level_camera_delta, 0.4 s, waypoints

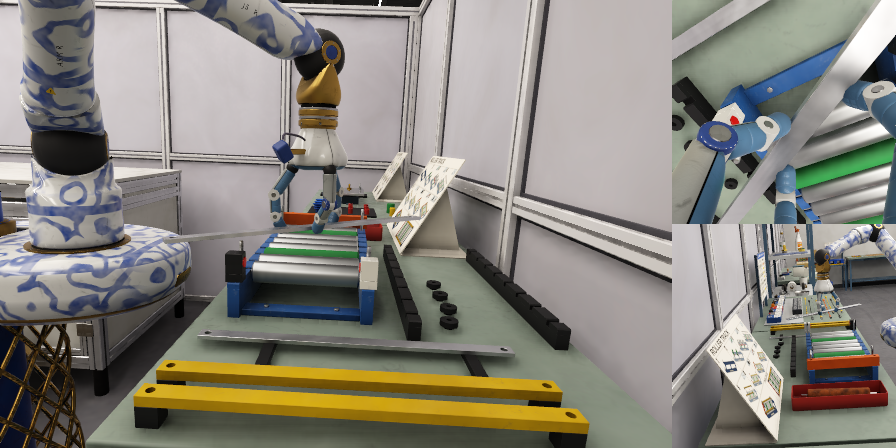R -26 124 623, 1 100 0, -51 1 86, 57, tips 0 -3 144, 46 28 147, -45 28 146. Base. Camera 286, 1 19 98, 100 -4 0

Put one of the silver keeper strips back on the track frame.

R451502616500449501485t500510494i498492500m502492500 B500500500
